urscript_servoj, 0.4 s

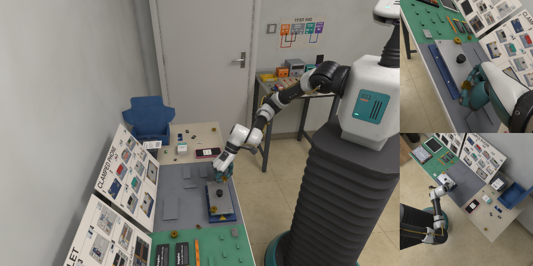R joints -23 49 119 24 -55 34, 369 -390 57, 0 0 -100, 100 -10 0, 12, tips 18 28 107, 18 65 107, 7 45 63, -10 43 56, -22 42 51. Torso joints 440. Base. Camera 991 143 839, -57 -62 -54, -71 70 -4
servoj([-0.3965, 0.8466, 2.0798, 0.4234, -0.9649, 0.5856])
rq_move(224)
set_thumb([0.018, 0.028, 0.107])
set_index([0.018, 0.065, 0.107])
set_middle([0.007, 0.045, 0.063])
set_ring([-0.010, 0.043, 0.056])
set_little([-0.022, 0.042, 0.051])
set_torso([0.440])
set_base([0.000, 0.000, 0.0000])

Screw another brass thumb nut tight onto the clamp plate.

servoj([-0.3979, 0.8562, 2.0876, 0.4251, -0.9681, 0.5958])
rq_move(255)
set_thumb([0.017, 0.033, 0.104])
set_index([0.019, 0.058, 0.105])
set_ring([-0.011, 0.043, 0.056])
set_little([-0.021, 0.041, 0.051])
set_base([0.000, 0.000, -0.0002])
